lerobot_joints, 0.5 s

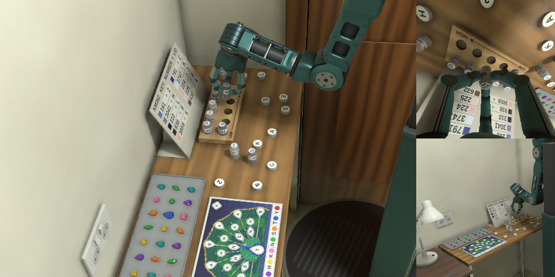R joints -8 7 100 -33 -89 -102, 474 12 111, 16 13 -98, -33 94 7, 21, tips 0 -19 152, 17 10 152, -15 9 152. Torso joints 778. Base. Camera -205 1067 1258, 40 -55 -74, -86 -51 -9
{"j1.pos": -8.3, "j2.pos": 7.2, "j3.pos": 100.0, "j4.pos": -33.2, "j5.pos": -89.4, "j6.pos": -101.6, "grip.pos": 14, "thumb_x.pos": 0.0, "thumb_y.pos": -18.8, "thumb_z.pos": 152.1, "index_x.pos": 17.0, "index_y.pos": 9.8, "index_z.pos": 151.9, "middle_x.pos": -15.1, "middle_y.pos": 8.7, "middle_z.pos": 151.7, "t1.pos": 778.2, "forward.pos": 0.0, "left.pos": 0.0, "turn_left.pos": 0.0}

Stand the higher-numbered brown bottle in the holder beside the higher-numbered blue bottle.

{"j1.pos": -17.8, "j2.pos": 4.2, "j3.pos": 95.2, "j4.pos": -35.3, "j5.pos": -85.4, "j6.pos": -93.3, "grip.pos": 4, "thumb_x.pos": 0.0, "thumb_y.pos": -8.8, "thumb_z.pos": 148.0, "index_x.pos": 4.1, "index_y.pos": -0.1, "index_z.pos": 145.0, "middle_x.pos": -3.2, "middle_y.pos": 2.8, "middle_z.pos": 145.8, "t1.pos": 778.2, "forward.pos": 0.0, "left.pos": 0.0, "turn_left.pos": 0.0}
